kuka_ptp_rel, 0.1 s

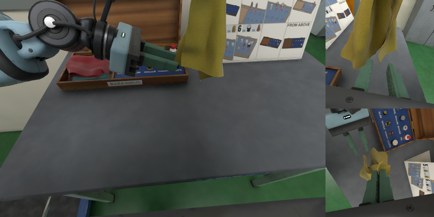R joints 158 15 -73 75 -77 115 -20, 516 -75 347, 24 0 -97, 97 -9 24, 3. L joints 125 37 -81 108 -53 35 -36, 499 -42 172, -1 -94 -34, -100 1 1, 27. Torso joints 262. Base. Head -4 53. Camera 231 -5 354, 60 -4 -80, -7 -100 0

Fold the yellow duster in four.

R: GRIP(5.4)
L: PTP_REL {A1 0.12, A2 -1.26, A3 -0.58, A4 -0.51, A5 -0.76, A6 -0.82, A7 0.64}
